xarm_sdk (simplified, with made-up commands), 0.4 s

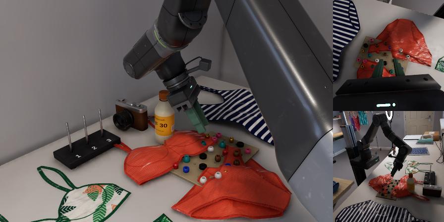R 584 -244 126, -41 -28 -87, -56 83 0, 28. Base. Camera 77 274 526, 70 -55 -45, -62 -78 -1
arm.set_servo_cartesian([583.8, -244.1, 125.7, 179.8, -29.9, -145.6])
arm.set_gripper_position(218)
base.move(0.0, 0.0, 0.0)

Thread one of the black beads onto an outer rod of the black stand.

arm.set_servo_cartesian([571.1, -235.9, 94.7, 179.8, -29.9, -145.6])
base.move(0.2, 0.1, 0.0)
